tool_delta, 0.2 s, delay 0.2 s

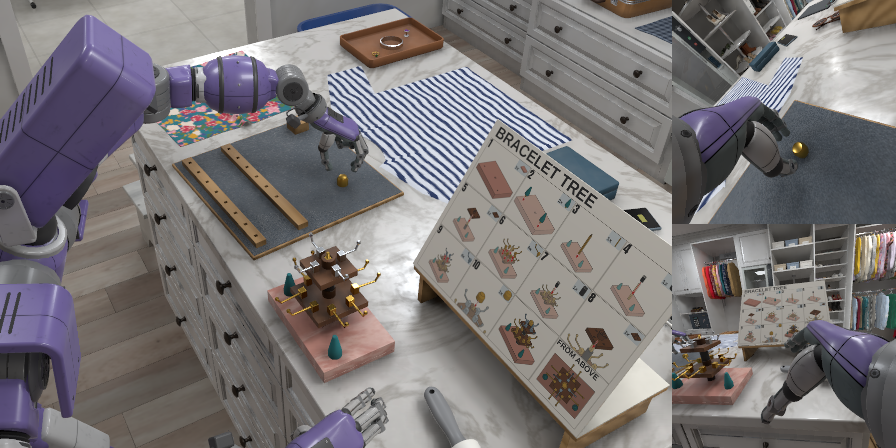R -6 863 612, 8 64 77, 88 -41 25, 96, tips 15 -12 123, 21 106 124, 4 106 125, -13 107 122. L 9 949 1332, 0 100 0, -100 0 -7, 40, tips 15 -20 124, 23 -74 125, 6 -74 125, -10 -40 66. Base. Camera 1904, 0 64 77, 100 0 0

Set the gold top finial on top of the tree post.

R500500500t500500500i500500500m500500500r500500500 L510499523500500500501t500500500i500500500m500500500r500500500 B500500500
